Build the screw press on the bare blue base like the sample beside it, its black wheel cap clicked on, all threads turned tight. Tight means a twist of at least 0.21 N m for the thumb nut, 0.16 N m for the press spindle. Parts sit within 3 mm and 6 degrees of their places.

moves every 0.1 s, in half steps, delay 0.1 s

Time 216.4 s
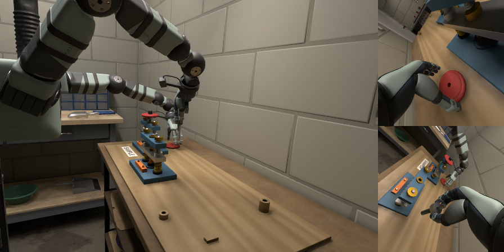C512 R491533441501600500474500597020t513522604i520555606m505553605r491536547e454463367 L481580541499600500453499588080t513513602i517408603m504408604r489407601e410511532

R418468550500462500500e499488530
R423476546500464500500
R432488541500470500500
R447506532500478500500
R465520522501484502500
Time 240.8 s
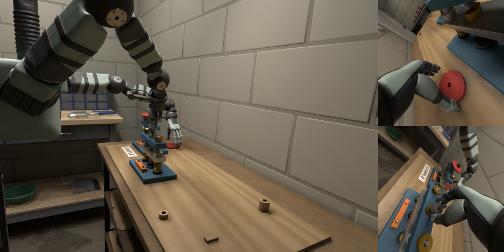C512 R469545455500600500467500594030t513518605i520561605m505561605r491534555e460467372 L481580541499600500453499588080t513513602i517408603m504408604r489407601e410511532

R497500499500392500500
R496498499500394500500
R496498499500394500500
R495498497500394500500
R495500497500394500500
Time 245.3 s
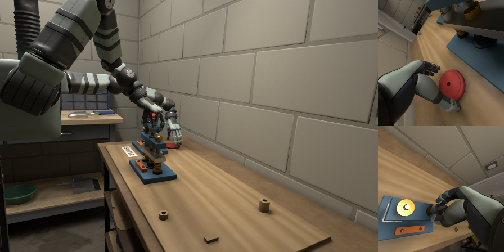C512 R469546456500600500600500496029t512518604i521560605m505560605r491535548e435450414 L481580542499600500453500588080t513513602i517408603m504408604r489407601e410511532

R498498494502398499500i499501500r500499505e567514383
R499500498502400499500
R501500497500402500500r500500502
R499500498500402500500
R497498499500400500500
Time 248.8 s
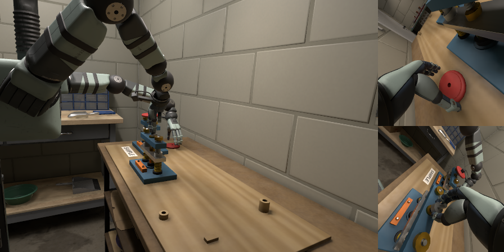C512 R469546455500600501482499598019t512524604i520557605m504555605r491535548e458464373 L481580541499600500453499588080t513513602i517408603m504408604r489407601e410511532

R498500501500612500500e466458532
R498500501500608500500e477464558
R498500501500606500500e488476580
R498500501500606500500e490482604
R498500501500606500500
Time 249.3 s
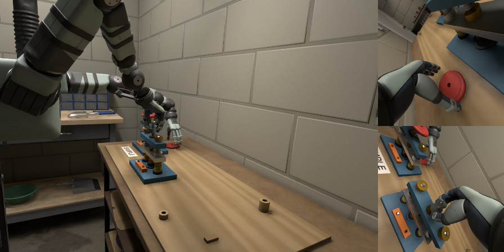C512 R469546455500600500579500562019t513524604i520557605m504555605r491536547e450455387 L481580541499600500453499588080t513513602i517408603m504408604r489407601e410511532

R498500501499606498500t502516495i499492498m501494498e446478638
R498500501499610498500t501508498i499497499m500497499
R500500500500614500500t500501500i500501500m500501500
R500500500500584500500t501500500
R500500500500540500500t501500500i500501500m500501500
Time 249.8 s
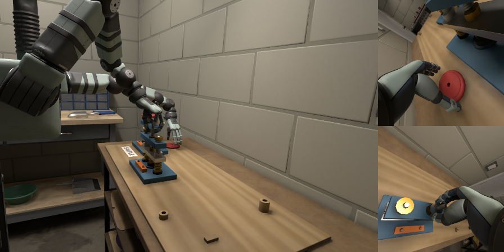C512 R469546455500600500598500480022t511522604i520557605m504556605r491536547e440452413 L481580541499600500453499588080t513513602i517408603m504408604r489407601e410511532

Rt501500500i500502500
Rt501499499i500503500m500501499
Rt501498499m500503499
Ri500501500m500502500
R499500498500486500500
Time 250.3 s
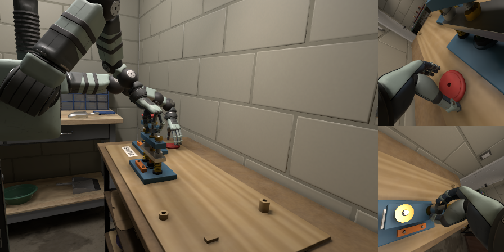C512 R469546456500600500596500471027t513519604i520560605m504559604r491536547e438453417 L481580541499600500453499588080t513513602i517408603m504408604r489407601e410511532

R499500496500448500500m500501500r500499503
R498500494501412502500t500499500m500501500r500499504e538492418
R498498494501396502500t500499501m501501500r500499504
R500498494500396500500r500499505
R499498496502398499500
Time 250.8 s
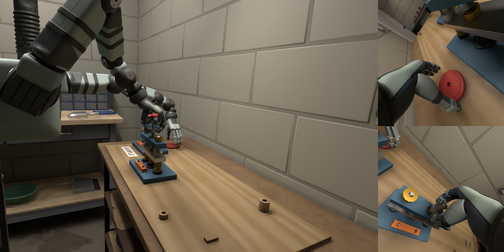C512 R469546455500600500594500533029t513518604i520560605m505560605r491535551e444451402 L481580541499600500453499588080t513513602i517408603m504408604r489407601e410511532

R499500498502400499500r500500503e570562367
R499500498500400500500
R499498498500400500500
R499498498500396500500
R498500501499394498500
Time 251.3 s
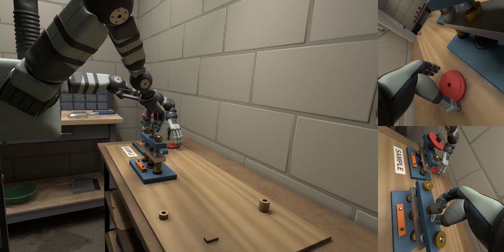C512 R469546455499600500523500597030t513518605i520560605m505560605r491534555e460468368 L481580541499600500453499588080t513513602i517408603m504408604r489407601e410511532

R498498501501392497500e527534504
R498498501502392499500
R497500499500392500500
R497500499500394500500
R496498499500394500500
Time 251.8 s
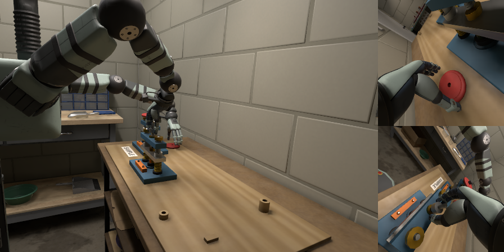C512 R470546455500600500440500580030t513518605i520560605m505560605r491534555e464472373 L481580541499600500453499588080t513513602i517408603m504408604r489407601e410511532

R496498499500392500500
R496498499500392500500
R496500499500394500500
R496498499500394500500
R496498499500394500500t500502500
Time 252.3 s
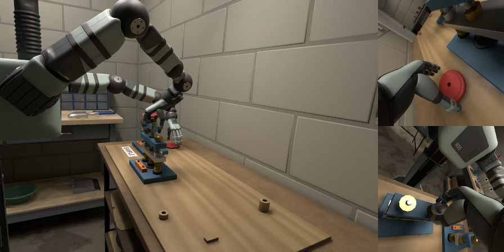C512 R470546455500600501400500495030t513518605i520560605m505560605r491534555e461466402 L481580541499600500453499588080t513513602i517408603m504408604r489407601e410511532

R496498499500394500500t500505500i500496500m500496501
R497498497500398500500t500505500e418500609
R497498497500432500500t500505500i500496500m500495500
Rt500501500i499500500m500499500
Rt501512497i499495499m500494498
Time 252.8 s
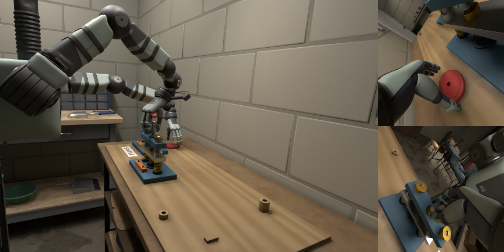C512 R469546456500600500432500426023t513521605i520557605m505557606r491534555e443463429 L481580542499600500453500588080t513513602i517408603m504408604r489407601e410511532

R501500496500504500500t502525491i499489497m499489495r500500498
R499500496500536500500t504534484i498483494m499484492
R499500496500572500500r500500498
R498500494502592499500t504533485i498483494m500484493r500500498
R498498494502596499500t503527489i498486495m500487495r500500498
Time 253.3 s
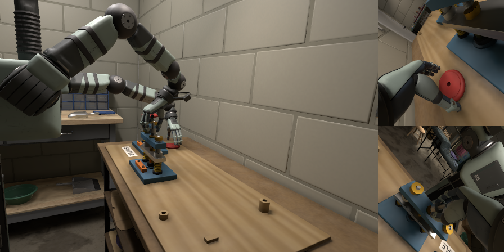C512 R470546456500600500412500452018t513524604i520556605m504555605r491534553e449463423 L481580542499600500453499588080t513513602i517408603m504408604r489407601e410511532

R496498495500596500500t503526489i498486496r500500498
R497500497500596500500t505530487i497485495m500485494r500500498e538508410
R497500497500596500500t506533484i497484494m500484492r500500498
R497500497500596500500r500501498
R499500496500596500500m499483493r500501498
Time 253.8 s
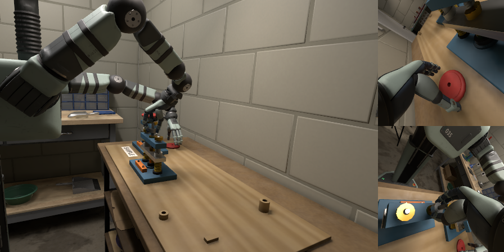C512 R469546455500600500407500536019t511524604i520555605m505555605r491534550e459464398 L481580541499600500453499588080t513513602i517408603m504408604r489407601e410511532

R499498496500596500500m499484493r500501498
R497500499500596500500e494500424
R497500499500592500500
R499498498502560499500
R499498498499524498500
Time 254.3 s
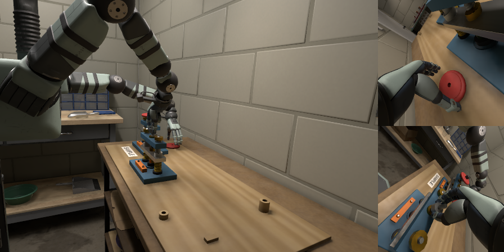C512 R469546455500600501467499594018t511525604i519556605m504555605r491536547e457463375 L481580541499600500453499588080t513513602i517408603m504408604r489407601e410511532

R500498500499504498500
hold
R497498499500504500500
R497500499500528500500t505530486m500485493r500501499
R497500499500556500500t505527488i498485495m500486494
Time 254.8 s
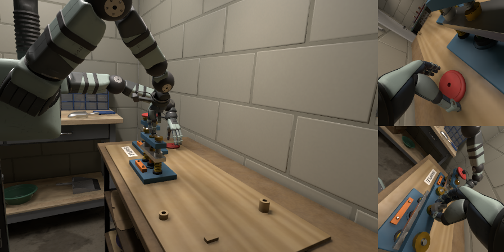C512 R469546455500600500472500596018t512525604i519556605m504555605r491536547e457462375 L481580541499600500453499588080t513513602i517408603m504408604r489407601e410511532

R497498499500572500500t504526489m501487495
R497498499500574500500t503523491i499487496m501489496
R497500499500550500500
Rt505526489i498486495m499486494
Rt508530487i497485495m499484493
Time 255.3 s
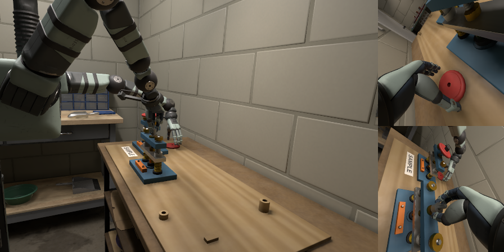C512 R469546455500600501524499597019t510524604i521555605m505556605r491537546e452458374 L481580541499600500453499588080t513513602i517408603m504408604r489407601e410511532

Rt509533485i497483494m499482492
R499498498499506498500
R499498498497540499500e487484525
R499500498498578501500e478474549
R499500498500568500500e485480545
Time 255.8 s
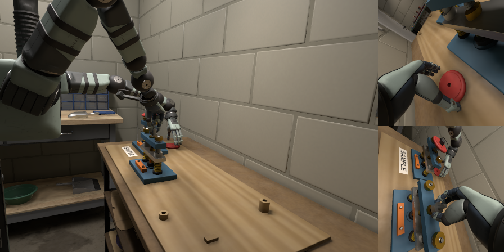C512 R469546455500600500541500591017t509525604i522555605m504555605r491537546e450456376 L481580541499600500453499588080t513513602i517408603m504408604r489407601e410511532

R500498500t511532484m500483492
R501498497500508500500
Rt515532484
hold
R499498498500504500500
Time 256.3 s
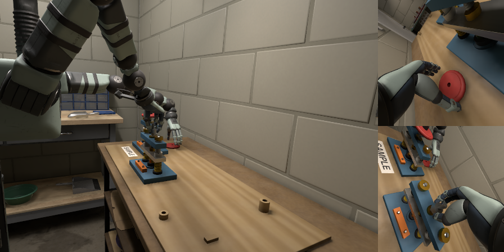C512 R469546455500600500560500580017t507525604i522554605m505555605r491537546e448453382 L481580541499600500453499588080t513513602i517408603m504408604r489407601e410511532

R499498498500526500500t515533484i495483493
R499500498500552500500
R499500498500548500500
Rt516533483i495481492m500486493
R496498501500506500500
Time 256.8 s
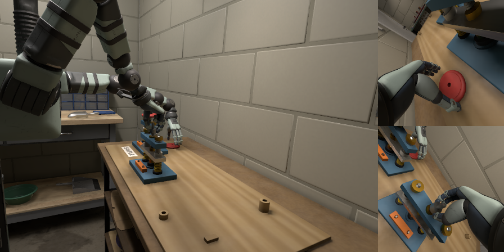C512 R470547455501600500580500560016t508525604i521555605m505552604r491537546e443449391 L481580541499600500453499588080t513513602i517408603m504408604r489407601e410511532

hold
R494498502
Rt513528487i498483494m499491496
Rt505512496i499492498m499496498 L494506502
R492496507t499499500i500499500m500501500 L492514502497500499500i500501501m500501501
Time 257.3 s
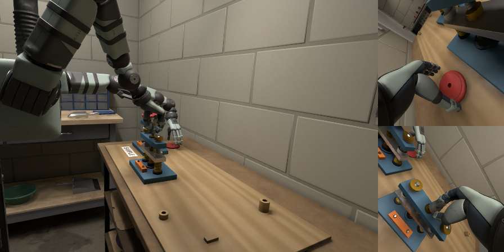C512 R470547454501600500580499560016t510526604i519557605m506551604r491537546e442449392 L481580541499600501453499588080t513513602i517408603m504408604r489407601e410511532

Ri500500499 L494518500t500497502i500505502m500505501r500504501
R493494504t501499500i500500499m501501500 L496516499m500506501r500505501
R492494502i500501500m500501500 L495514497t500496502i500505502
Rt502499500i500502501m500502500 L495510497t500496501m500504500r500504501
R494496502t502495500i500506501m500506500r500499502 L496506499i500502500
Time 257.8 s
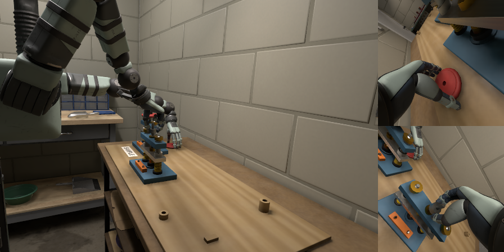C512 R470546455501600500580499559022t509522604i519558605m506554605r491537546e442449392 L481584541500600499453500588080t513509604i517413605m504413605r490412602e410515531

Rt503490500i500509500m500511500r500499504 Li500501500m500501500
Rt503490500m500513500r500499504 L495502497t500490502i500505501m500502500r500502500
Rt502495500m499506500r500499505 Lt500481504i500510503m500505501r500505500
Ri501500500r500499504 Lt501472503i500515503m500509501
Rr500499504 Lt501473503i500517503m500510501
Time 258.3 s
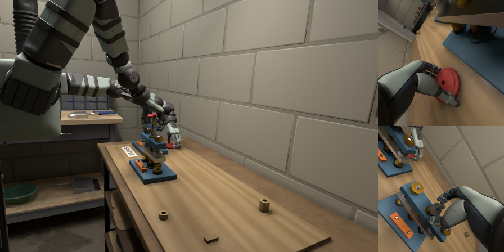C512 R469546455501600500580500560042t513512604i519567605m505567605r491535553e441449392 L481585541500600499453501588076t512504605i518415606m504415605r490418602e411516531

Ri500498500 Lt501473501i499519502m500511500r500502500
Ri500499500 Lm500512500
Lm500511500
Lt501472501
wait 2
L497496499
L497492499
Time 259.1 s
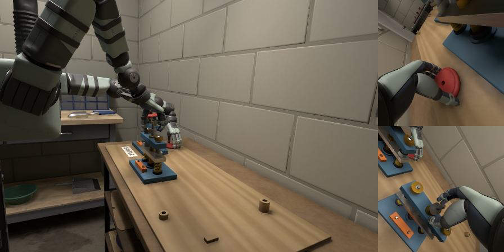C512 R469546455501600500580500560041t513512604i520566605m505566605r491534555e442449392 L481585541500600499453501588075t513504605i517416606m503416605r490419602e411516531

L497482497
L495474497
L495470497
L495474497
L497482497
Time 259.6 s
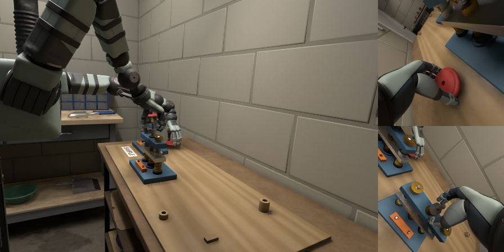C512 R469546455501600500580500560041t513512604i520566605m505566605r491534555e441449392 L481581541500600499453500588075t513504605i517416606m503416605r490419602e410512532

Lt499472501
hold
hold
Li499517502m501510500r500504500
hold
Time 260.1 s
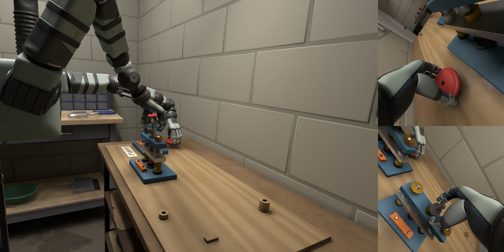C512 R469546455500600500580500560041t513512604i520566605m505566605r491534555e441449392 L481579542500600499453500588075t512504605i517416606m503416605r490419602e410511532

hold
L499498496
hold
hold
Lt501473501r500502500
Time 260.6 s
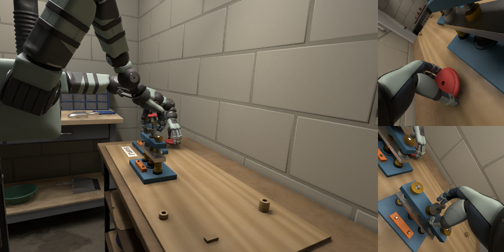C512 R469546455501600500580500560041t513512604i520566605m505566605r491534555e441449392 L481579541500600499453500588075t512504605i517416606m503416605r489421602e410511532

hold
R499494496 L496490493
R500488494 L494480487
R503480484500502500500 L493462479
R506476468e505504456 L492442469
R515480449500504500500t500503500i500497500m500497500e521516430 L491422459
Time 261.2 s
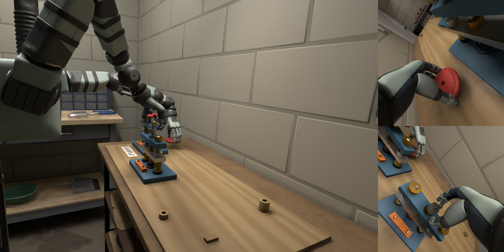C512 R470544454500600500580500559041t513512604i520566605m505566605r491534555e440448389 L481576539500600499453500588075t512504605i517416606m504416605r489421602e408506533

R525486429500508500500t500504500i500498500m500499500e533532409 L492408450
R531494414500510500500t501513498i499494499m500495499r500500499e541550394 L493400446
R533500409500508500500t500501500i500499500m500498500r500500501e542570385 L492398444e480438492
R538506410500508500500t500506500i500496500m500496500r501500500e540588386 L491398446
R538510412500510500500t499495501i500501500m500501501r500500501e532600393 L489400447
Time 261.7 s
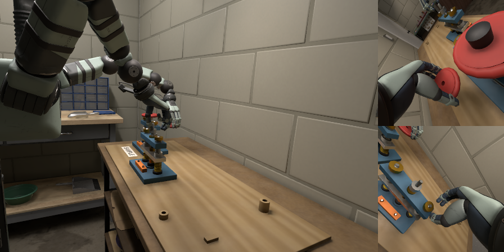C512 R476541436500600500584500554029t513520603i519561605m505562604r491534555e448458364 L479553527500600500453500588075t512504605i517416606m504416605r489421602e402487534

R536514412500510500500i500501500e522612400 L488410443
R534520411500510500500e510620410 L488426432
R529526410500510500500e495616420 L486450420
R524532412497508499500e483612430 L485472408
R522536415497508499500e477618442 L482490401
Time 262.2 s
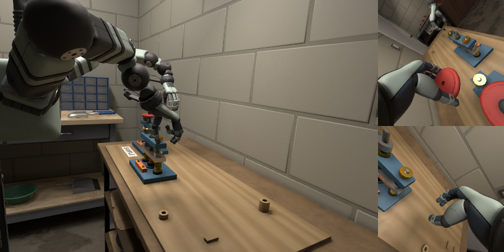C512 R486546412500600501588500547034t512516604i520562605m505563605r491534556e451488337 L477532510500600500453500588075t512504605i517416606m504416605r489421602e396474530

R525538416500510500500 L481502397
R528538417500510500500e460606463 L481506392e504500494
R528536417499508498500e452582469 L483506390t502473502e516498484
R528538413497510499500e448558475 L481508391
R529536415499510498500e447542480 L481508391
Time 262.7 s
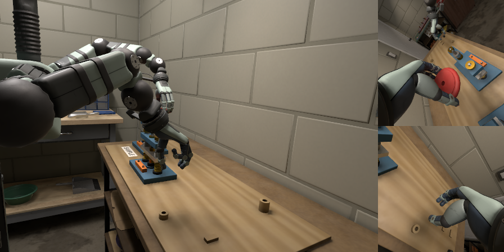C512 R494557388500600501592499539034t512516604i520562605m505563605r491534556e438520324 L472533480500600500453500588075t513504605i517417606m504416605r489421602e398471526

R529538417500508500500e449524481 L482510401
R528536419500508500500e455510483 L485510415t500474502r501501501
R528536417499508498500e458510487 L488510437497500499500
R529534417499508498500 L491508459
R529536417499508498500 L494506481r500503500
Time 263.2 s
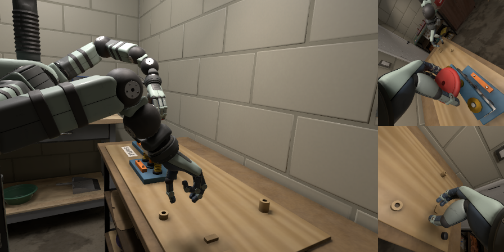C512 R502566367500600501595500533034t512516604i520562605m505563605r491534556e427524320 L469535458500600500453500588075t513504605i517417606m504416605r490421603e402470520

R530536419499510498500 L496500493
R526536424500508500500 L496498499
R522530432500506500500
R518522446497506499500
R512514465
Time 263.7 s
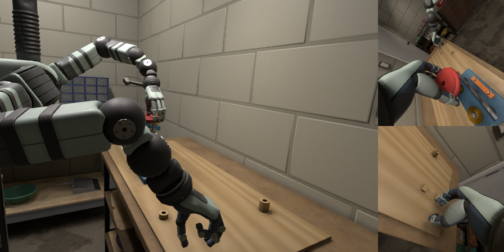C512 R509576346500600502597500526034t512516604i520562605m505563605r491534556e423527319 L468536455500600499453501588075t513504605i517417606m504416605r489421602e403471519

R505508482499502498500
R499502492500502500500
Lt499474502m501510501
hold
hold
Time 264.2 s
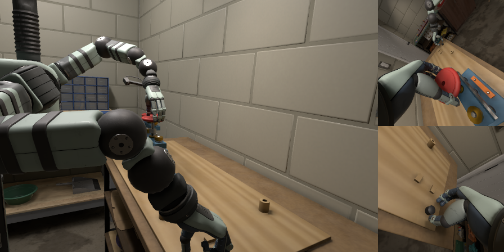C512 R511578341500600501597499523034t512516604i520562605m505563605r491534556e423527319 L468536455500600499453501588075t513505605i517417606m504416605r489421602e403471520

hold
hold
R497494505 L497500505
hold
R497496505
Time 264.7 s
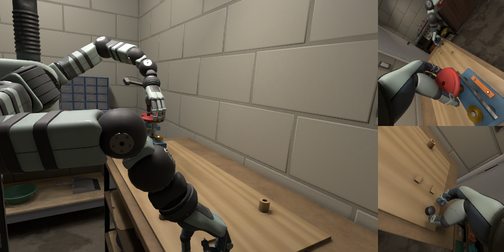C512 R511578341500600501597499523034t512516604i520562605m505563605r491534556e423527319 L468536456500600499453501588075t512505605i517417606m504416606r489421602e403471520

hold
hold
L496500499503500495500
L496504499504500492500
L496508499504500492500
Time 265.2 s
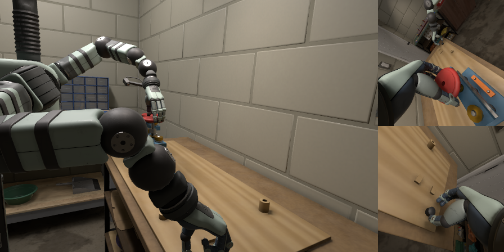C512 R511578342500600501597499523034t512516604i520562605m505563605r491534556e423527319 L468537456502600500453501588075t512505605i517417606m504416606r489421602e403471520

L496510501502500493500
L496510501
L498506501
hold
L496500501
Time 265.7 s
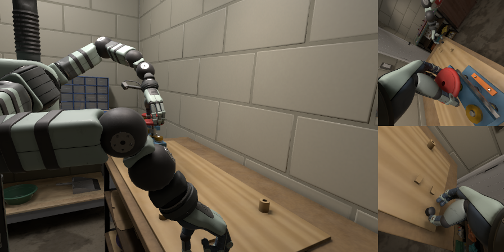C512 R511578342500600501597499523034t512516604i520562605m505563605r491534556e423527319 L469539456506600501453501588075t512505605i517417606m504416606r489421602e403471520

hold
hold
L496508501
L496518499
L497520499
L498516501
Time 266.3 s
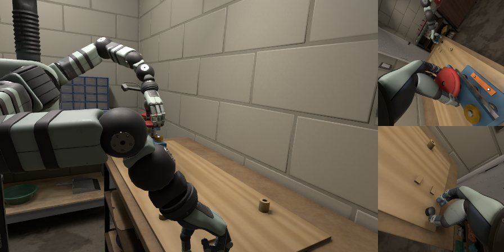C512 R511578342500600501597499523034t512516604i520562605m505563605r491534556e423527319 L468541456506600501453501588075t512505605i517417606m504416606r489421602e403472520

hold
hold
hold
R496510499 Lt500487502i499508501m500505500r501501500
R495524497501500497500t500502500i500499500m500498500 Lt500501500i500501500m500501500r500500501
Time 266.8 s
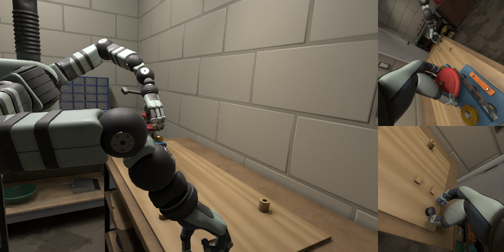C512 R511578342500600501597499523034t512516604i520562605m505563605r491534556e423527319 L468544456506600501453501588075t512505605i517417606m504416606r489422602e404473520

R495524497t500505500i500496500m500495500 L496496501i500499500m500499500r500499500
R496516499 L496494501
R496506501t500504500i500496500m500495500 Lt500499500i500499500m500498500r500498500
Rt500504500i500496500m500495500 Lt500501500i500499500r500498500
Ri500496500m500495500 L498498501t500505498i500495498m500495499r500495500
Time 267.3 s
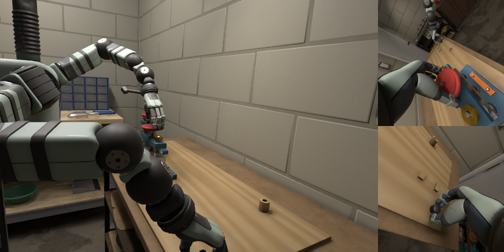C512 R511583341501600501597498523025t513520604i520558605m505558605r491534556e422528319 L468543456506600501453501588078t512506604i518415606m504415606r490420603e404473521

R498498501t500504500i500496500m500495500 Lt500506498i500495498m500494499r500492500
Rt500504500i500496500m500495500 Li500495498m500495499r500489498
Rt500499500i500495500m500499500 Lm500497499
Rt500502499i500499500m500498499
Rt501509498i500498499m500496498r500500498
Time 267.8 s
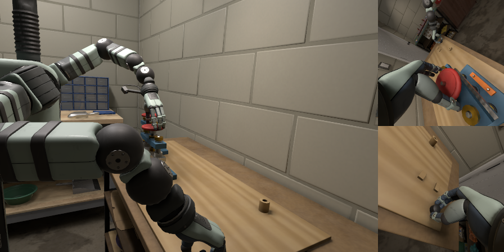C512 R511583341501600501597498523018t513523605i520553606m505553606r491534556e422528319 L468543456506600501453501588080t512512603i517412604m504408605r489409601e404473520

Rt501514496i499496498m500495497
Rt501511497i499497498m500496498r500500497
R496494501i499495499m500495499 L496498501
R496486501r500500498
R498476501m500494498r500500498
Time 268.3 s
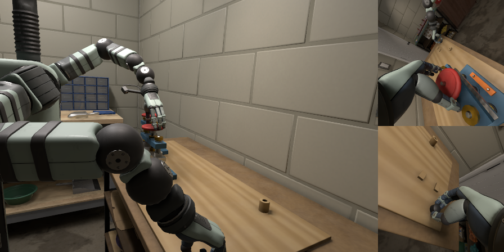C512 R511582341501600501597498523015t513525604i520554605m505552605r491534553e422528319 L468543456506600501453501588080t512513602i518411604m504408604r489407601e404472520

R498472501i499494498r500500498
R498474501t500510497r500500498
R496484501t501511497r500501498
Rr500501498
Rt501512497r500501498
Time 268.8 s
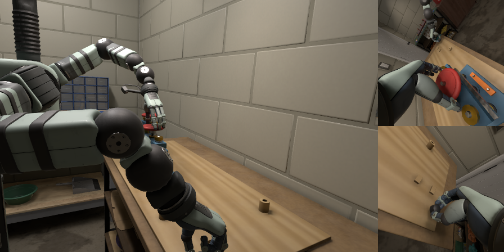C512 R511577341501600501597498523015t513524604i520553605m505552605r491534550e422527319 L468543456506600501453501588080t512513602i518411604m504408604r489407601e404472520

Rr500501498
hold
Rt501513496i499494498m500494497r500501499
R496496508 L498490501
R491490518 L499480503
R484482535 L506474511500498500500
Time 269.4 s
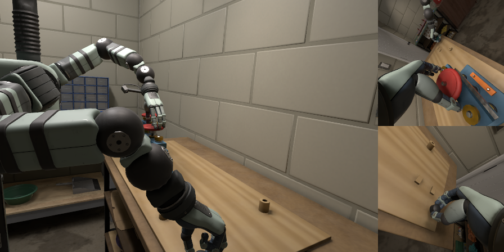C512 R511577342501600501597498523015t513525604i520553605m506552605r491536547e422527319 L469542456506600501453501588080t512513602i518411604m504408604r489407601e404472520

R479476551t501514496 L514476523500494500500
R474468569 L530488539500490500500
R468464582 L545506553500486500500
R465462587 L557526565500482500500
R467460587 L561542570500480500500
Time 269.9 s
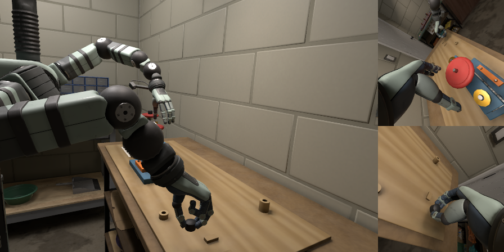C512 R505570358502600501597498523015t513525604i520553605m506552605r491536547e423526319 L477539465505600502446501584080t512513602i518411604m504408604r489407601e403472520

R479460585501500502500 L557548565500482500500
R497460579 L545546555500484500500
R509462577 L531538536500488500500
R514462582 L515528520500494500500
R512460589 L505514509
